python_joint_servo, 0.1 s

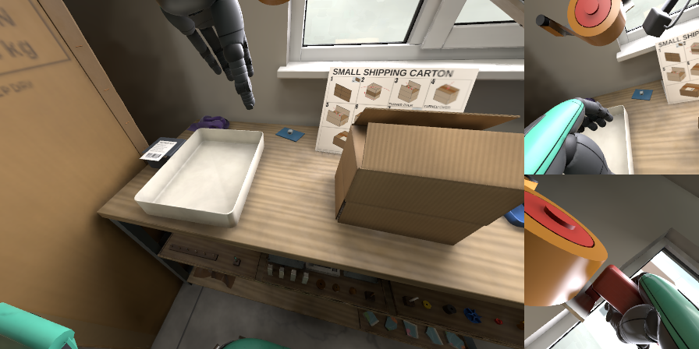R joints 108 20 -62 73 21 -31 34, 753 8 504, 91 19 -36, 25 42 87, 0, tips 23 65 106, 21 68 126, 5 30 80, -8 26 74, -17 26 81. L joints 125 50 -66 124 79 -104 92, 460 114 349, 19 -21 -96, -94 -32 -12, 84, tips 15 3 124, 21 -96 125, 4 -96 125, -12 -97 122, -28 -98 106. Torso joints 161. Base. Head 14 30. Camera 190 22 426, 70 20 -69, 23 -97 -5
right.servo_j([1.890, 0.351, -1.078, 1.278, 0.363, -0.533, 0.585])
right.gripper.move(0.000)
right.move_thumb(0.023, 0.065, 0.106)
right.move_index(0.021, 0.068, 0.126)
right.move_middle(0.005, 0.030, 0.080)
right.move_ring(-0.008, 0.026, 0.074)
right.move_little(-0.017, 0.026, 0.081)
left.servo_j([2.174, 0.865, -1.157, 2.157, 1.371, -1.807, 1.597])
left.gripper.move(0.084)
left.move_thumb(0.015, 0.003, 0.124)
left.move_index(0.021, -0.096, 0.125)
left.move_middle(0.004, -0.096, 0.125)
left.move_ring(-0.012, -0.097, 0.122)
left.move_little(-0.028, -0.098, 0.106)
torso.move(0.161)
base.move(0.000, 0.000, 0.000)
head.move(0.238, 0.526)

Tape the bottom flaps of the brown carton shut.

right.servo_j([1.974, 0.460, -1.155, 1.224, 0.465, -0.326, 0.478])
right.move_thumb(0.025, 0.078, 0.096)
right.move_index(0.021, 0.058, 0.123)
right.move_middle(0.005, 0.030, 0.077)
right.move_ring(-0.008, 0.026, 0.073)
right.move_little(-0.013, 0.024, 0.077)
left.servo_j([2.165, 0.794, -1.165, 2.106, 1.357, -1.768, 1.550])
left.move_index(0.021, -0.097, 0.125)
head.move(0.237, 0.525)
